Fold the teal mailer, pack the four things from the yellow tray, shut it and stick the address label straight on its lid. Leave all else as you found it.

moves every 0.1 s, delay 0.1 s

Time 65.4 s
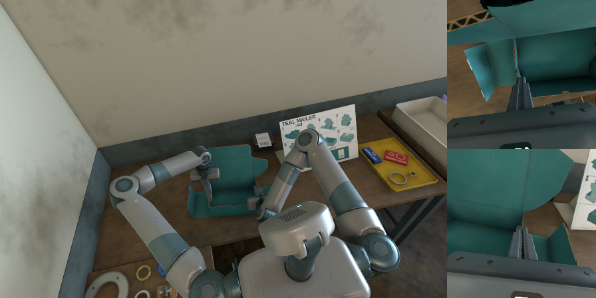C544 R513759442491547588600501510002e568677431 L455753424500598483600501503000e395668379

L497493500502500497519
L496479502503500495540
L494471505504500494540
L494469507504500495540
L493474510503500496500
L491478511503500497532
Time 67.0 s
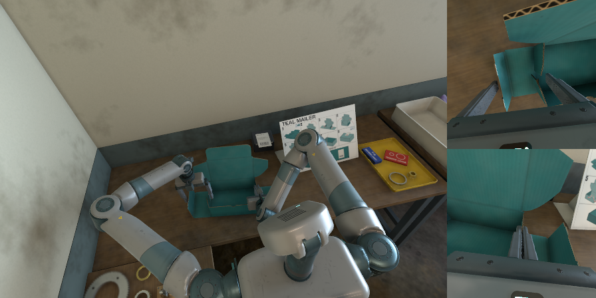C544 R513759442491547588600501510002e568677431 L441763429510599500599490504121e382677365

L504521497
hold
L501502499
hold
hold
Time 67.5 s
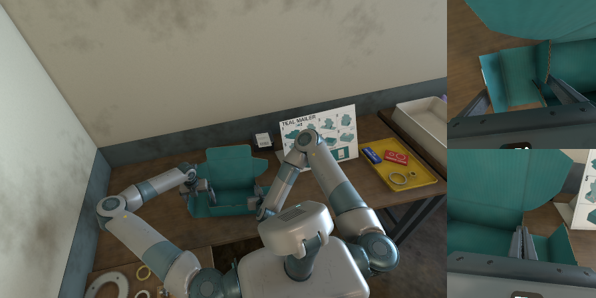C544 R513759442491547588600501510002e568677431 L442770429510599501599490504121e382680366

hold
L505500498500501500500
L509501496
L512501495
L511501495
L509500496
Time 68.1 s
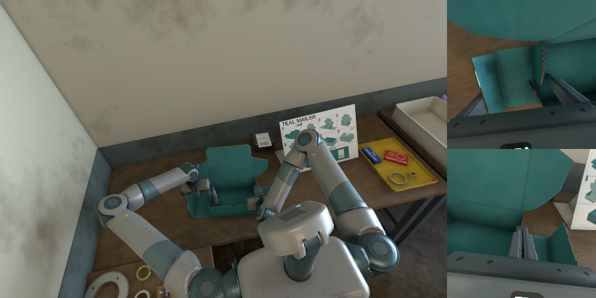C544 R513759442491547588600501510002e568677431 L445770429510600500599490503122e384680368

L506498497500500499497
L505495497
L506490497499500498497
L509485496
L511481496
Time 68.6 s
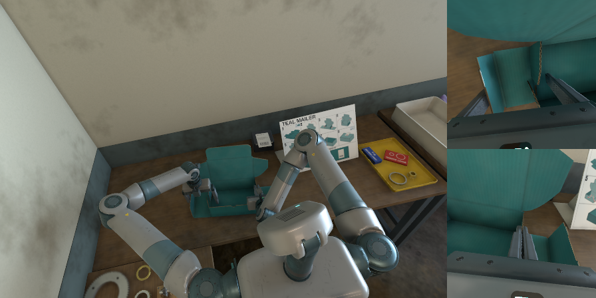C544 R513759442492547588600501509002e568677431 L446769429509600500600491503121e384680369

L515478494499501497500
L518477493499501496508e504491501
L520474492498501494500e500491499
L522470492497501491500e496493497
L523468491495501487500e490496494
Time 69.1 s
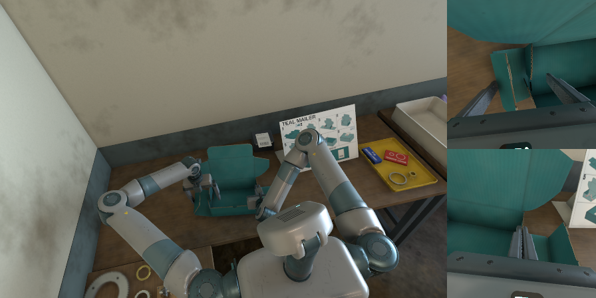C544 R514758442494549587600501507002e568677431 L449760429511599500599489503124e385676369

L520469492493501483500
L503481499492501480500
L484493508492500480500
L472507513493500482500
L470517513494500484504
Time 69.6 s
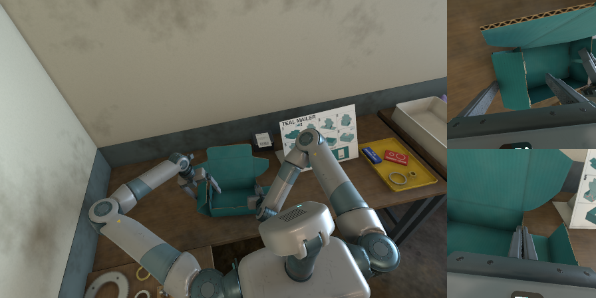C544 R514758442492548587600501509002e568677431 L451751429534594500594466503120e380677362

L478527509495500486500
L486532505496500489500
L493525502497500493500
hold
hold
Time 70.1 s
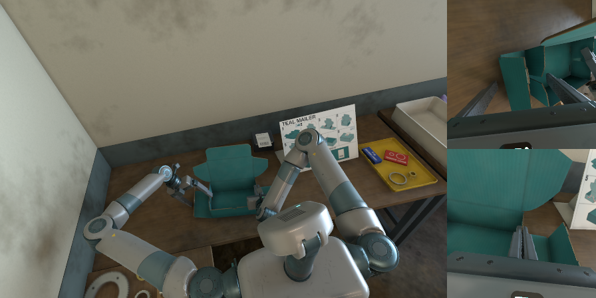C544 R513758442492548587600501509002e568677431 L442762429552586501586448502124e373690352

hold
hold
L507497493499498495490e497500498
L512493488497498492486
L514486487497498492500
L514479490
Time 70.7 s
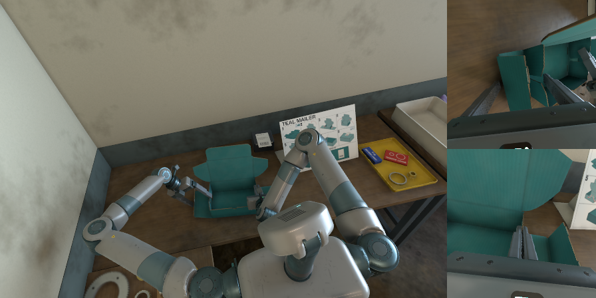C544 R513758442492548587600501509002e568677431 L444762428555583502583445503110e372690350

L517473492
L521469491
L525470489
L527475489
L527482489
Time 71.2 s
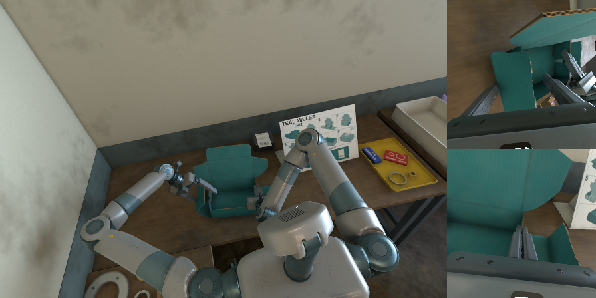C544 R513758442492548587600501509002e568677431 L454750427559581503581441504111e373686352

L526488490
L521494491e511494508
L516497493
L510499496
L505500497
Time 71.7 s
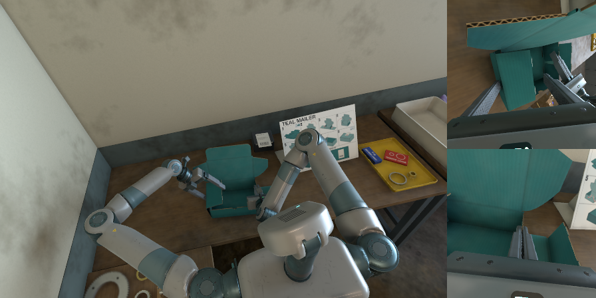C544 R513758442492548587600501509002e568677431 L463746428558581503581442504111e376683356

hold
hold
L501500499
hold
L499502500
L495505502
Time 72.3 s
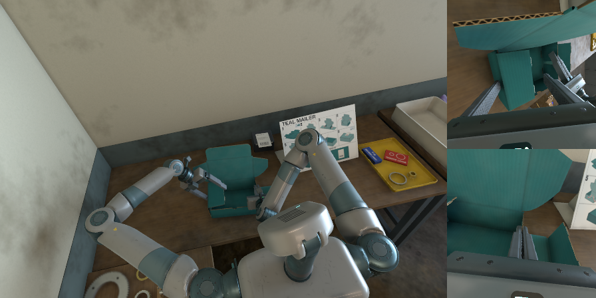C544 R513758442492548587600501509002e568677431 L464747428559581503581441504111e376683357

L492509503501500504473
L491512503504500510500
L493512503507500517468
L495511502509500521500
L498510501509500523492
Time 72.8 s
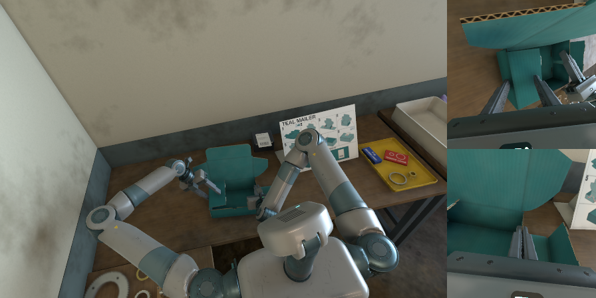C544 R513758442492548587600501509002e568677431 L460751428547588502588453504062e377682358

L498511501509500524500
L498512500509500524495e541476520
L497514501509500523500e542479519
L496515501509500520492e538483516
L495515502507500515500
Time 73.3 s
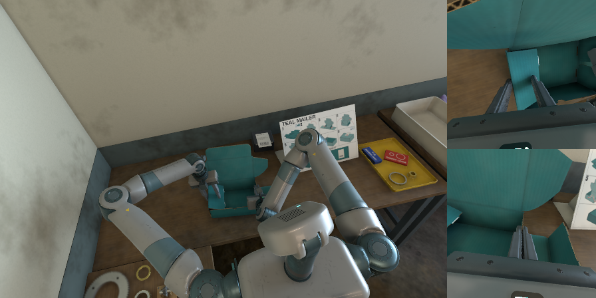C544 R513758442491548587600501509002e568677431 L459756428513599500599487505042e387672371

L494514502504500510489
L492511503502500505500
L493509502501500502490
L494505502500500500486
L495504502
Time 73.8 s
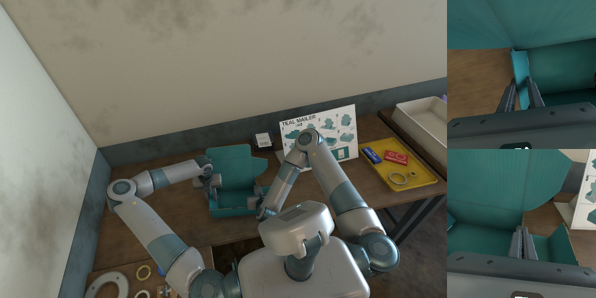C544 R513758442491548587600501510002e568677431 L456761428500600500600500505022e392670376

L496503501
L496502501500500501490
L497502501500500501490
L498501501500500501491
L498501500500500500492
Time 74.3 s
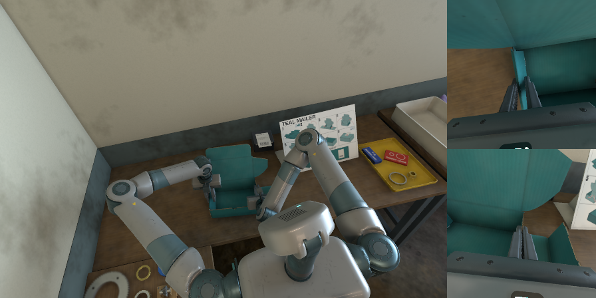C544 R513758442491548587600501510002e568677431 L455761428500600500600500505016e392671376

L498501500500500500492
hold
hold
hold
hold
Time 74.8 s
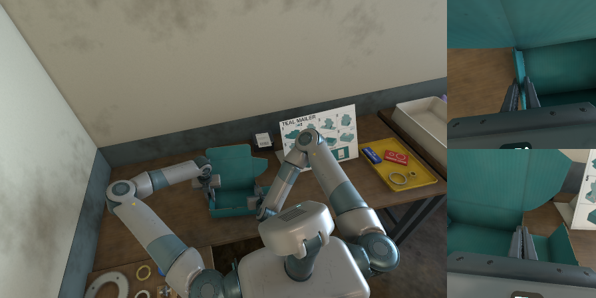C544 R513758442491548587600501510002e568677431 L455761428501600500600499505014e391671376

hold
hold
hold
hold
L496499501501506502538
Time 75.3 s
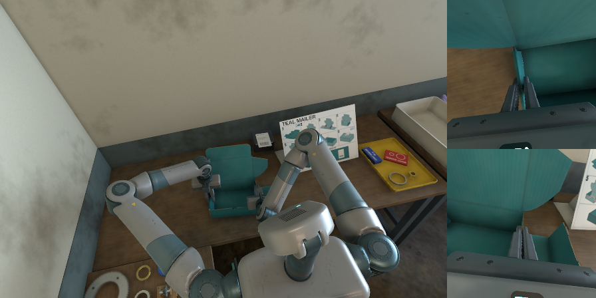C544 R513758442491548587600501510002e568677431 L455761428500600500600500505012e391671376

L493499503502512504540
L490498506503519506540
L492496508504522507540
L493495509505523508532e512492503
L495493510505523508530e510490502
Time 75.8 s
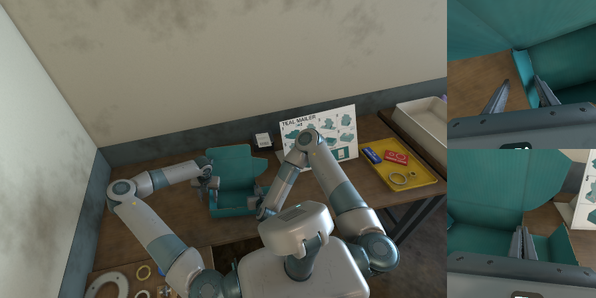C544 R513758442491548587600501510002e568677431 L451761428493600502598507484076e392670376

L498493510506524507500e512490502
L501492510506524507500
L503493509507524506500
L505493507508523506500
L506492506509523506500
